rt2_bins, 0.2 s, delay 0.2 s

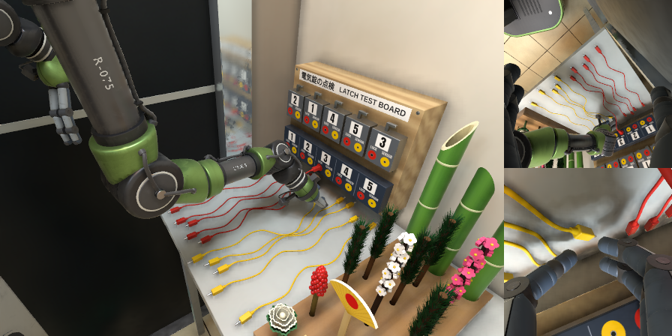R 378 -640 818, 52 -53 -67, 84 44 31, 21, tips 0 -20 146, 12 18 146, -12 19 147. L 309 -91 1113, 8 -21 -97, 96 -26 14, 126, tips 0 75 145, 12 -74 147, -12 -74 147. Base. Camera -282 -404 1370, 83 -4 -56, -5 -100 0

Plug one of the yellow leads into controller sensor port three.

0 127 128 125 128 128 163 214 128 129 128 128 128 128 128 128 128 128 128 128 128 128 128 0 128 128 128 128 128 128 128 128 128 128 128 128
